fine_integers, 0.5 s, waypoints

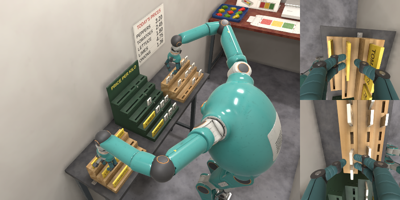R 506 -244 175, 15 0 -99, -99 0 -15, 17, tips 0 -18 145, 12 17 146, -12 17 147. L 453 526 133, 16 0 -99, 99 -1 16, 19, tips 0 19 145, 12 -17 147, -12 -17 146. Base. Camera -150 945 1191, 43 -59 -68, -85 -53 -7
50640,-24425,17490,-21412,21439,-1674,1716,0,-1760,14511,1151,1656,14636,-1151,1676,14661,45312,52563,13263,21487,21281,1681,1881,0,1853,14503,1151,-1744,14716,-1151,-1731,14646,0,0,0

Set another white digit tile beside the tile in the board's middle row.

50599,-24388,15551,-21523,21464,-1564,757,0,-1259,14511,1152,1071,14639,-1152,1035,14665,45379,52523,13266,21486,21282,1683,1921,0,1860,14499,1152,-1756,14711,-1151,-1743,14641,-25,19,1
